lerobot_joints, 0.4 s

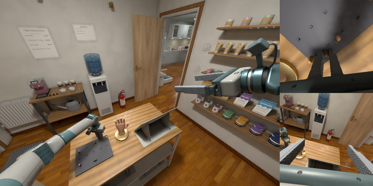R joints 73 51 -23 144 -106 88 39, 525 -184 670, 76 50 -41, 59 -80 12, 128. L joints 44 39 -53 66 59 -79 17, 649 400 27, 0 -3 -100, 2 100 -3, 15. Torso joints 893. Base. Camera 146 5 841, 85 5 -52, 6 -100 0
{"right_j1.pos": 72.6, "right_j2.pos": 51.3, "right_j3.pos": -23.2, "right_j4.pos": 143.6, "right_j5.pos": -105.9, "right_j6.pos": 88.4, "right_j7.pos": 38.9, "right_grip.pos": 100, "left_j1.pos": 43.5, "left_j2.pos": 38.8, "left_j3.pos": -53.1, "left_j4.pos": 66.0, "left_j5.pos": 58.7, "left_j6.pos": -78.6, "left_j7.pos": 17.3, "left_grip.pos": 12, "t1.pos": 892.8, "forward.pos": 0.0, "left.pos": 0.0, "turn_left.pos": 0.0}

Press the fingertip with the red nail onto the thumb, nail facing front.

{"right_j1.pos": 72.5, "right_j2.pos": 51.3, "right_j3.pos": -23.2, "right_j4.pos": 143.6, "right_j5.pos": -105.9, "right_j6.pos": 88.4, "right_j7.pos": 38.9, "right_grip.pos": 100, "left_j1.pos": 45.9, "left_j2.pos": 40.6, "left_j3.pos": -53.4, "left_j4.pos": 78.6, "left_j5.pos": 59.5, "left_j6.pos": -86.6, "left_j7.pos": 19.8, "left_grip.pos": 0, "t1.pos": 892.8, "forward.pos": -0.1, "left.pos": 0.0, "turn_left.pos": 0.0}
